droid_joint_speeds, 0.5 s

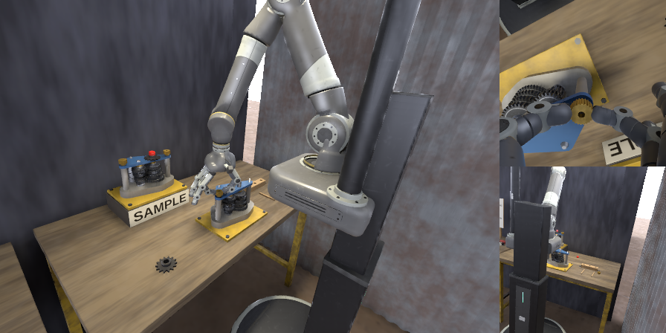R joints -5 24 16 138 -26 22 -30, 389 124 159, 0 0 -100, 45 90 0, 22, tips 0 -25 157, 30 98 175, 0 20 159, -30 97 175. Torso joints 872. Base. Camera -159 665 589, 56 -74 -37, -77 -63 9

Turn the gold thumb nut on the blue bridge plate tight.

[-0.47, -0.03, -0.51, -0.01, 0.62, -0.02, 1.55, 0.95, 0.000, 0.000, 0.000, 0.000, 0.000, 0.000, 0.000, 0.000, 0.000, 0.000, 0.000, 0.000, 0.000, 0.000, 0.000, 0.000]
